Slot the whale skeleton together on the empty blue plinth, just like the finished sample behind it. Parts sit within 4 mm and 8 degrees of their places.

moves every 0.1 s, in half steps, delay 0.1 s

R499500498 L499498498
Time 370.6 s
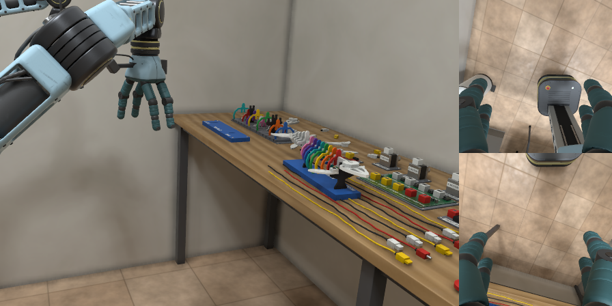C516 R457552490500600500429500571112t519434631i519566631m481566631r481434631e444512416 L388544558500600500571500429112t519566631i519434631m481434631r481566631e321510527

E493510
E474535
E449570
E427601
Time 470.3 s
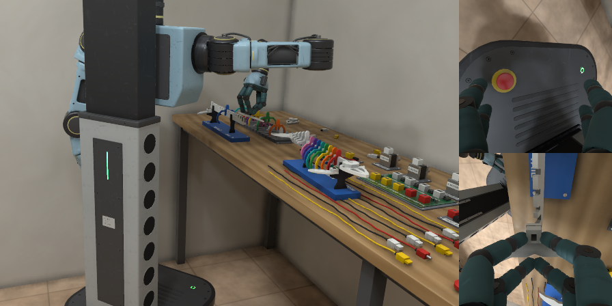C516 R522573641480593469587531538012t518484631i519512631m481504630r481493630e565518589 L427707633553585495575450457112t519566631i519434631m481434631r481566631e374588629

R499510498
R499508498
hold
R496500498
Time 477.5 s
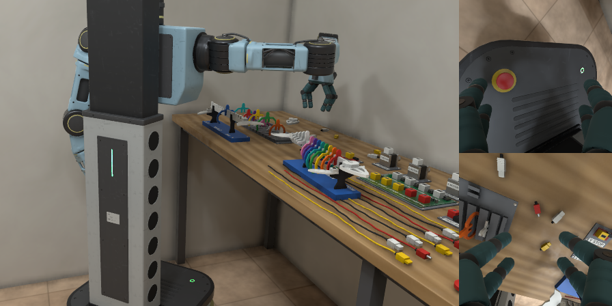C516 R581567654493599493574500433056t518464631i519536631m481536631r481464631e565520586 L423707644553585499578451462112t519566631i519434631m481434631r481566631e371588636

B556534553
B556534553
B555533551
B550530546
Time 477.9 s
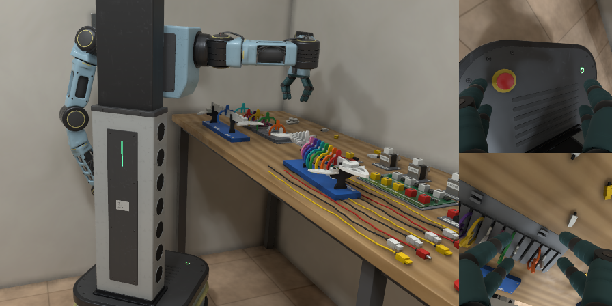C516 R565567707495599491584500446056t518464631i519536631m481536631r481464631e560520642 L411707671553585508583450475112t519566631i519434631m481434631r481566631e360588657

B542525539
B532519531
B522512520
B510505509
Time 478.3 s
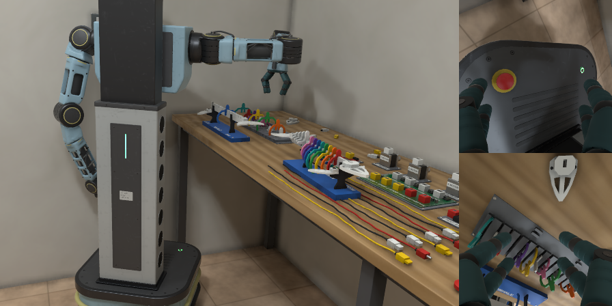C516 R551567739496599490590499456056t518464631i519536631m481536631r481464631e553520669 L402707687552585513585450484112t519566631i519434631m481434631r481566631e353588666

hold
hold
hold
hold
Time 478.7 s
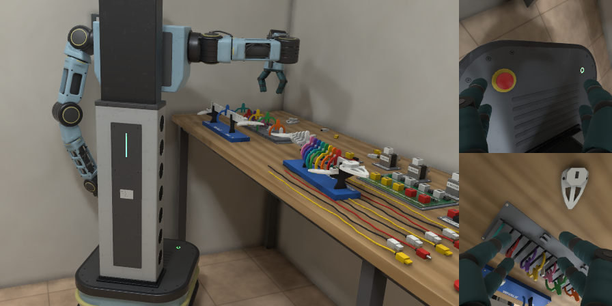C516 R550567741496599491590500456056t518464631i519536631m481536631r481464631e553520670 L401707688551585514586451485112t519566631i519434631m481434631r481566631e353588666

hold
R497498499
hold
hold
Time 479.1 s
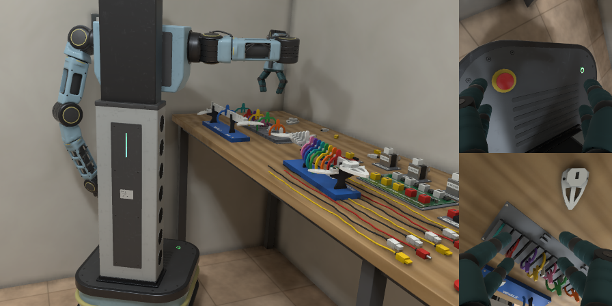C516 R550567741496599490590500456056t518464631i519536631m481536631r481464631e553520671 L401707688551585514586450485112t519566631i519434631m481434631r481566631e353588666

hold
hold
R504504501
R516512503
R535526509
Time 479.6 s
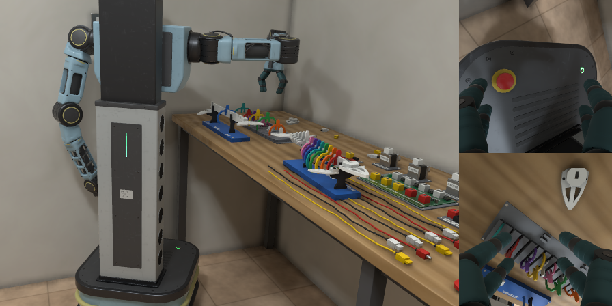C516 R550567741496599491590500456056t518464631i519536631m481536631r481464631e553520671 L401707688551585514586450485112t519566631i519434631m481434631r481566631e353588666

R553538513
R571550520
R582560522
R586566522
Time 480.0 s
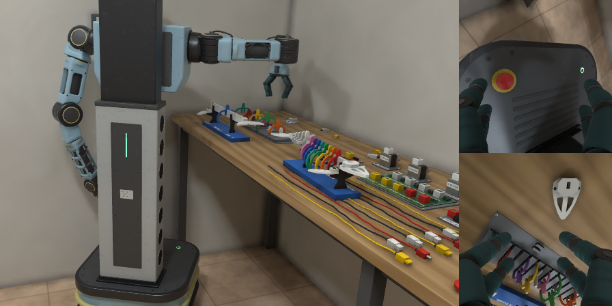C516 R558573743495599490590500456056t518464631i519536631m481536631r481464631e553521673 L401707688551585514586450485112t519566631i519434631m481434631r481566631e353588666

R584566521
R567562516
R549556512
R527546505
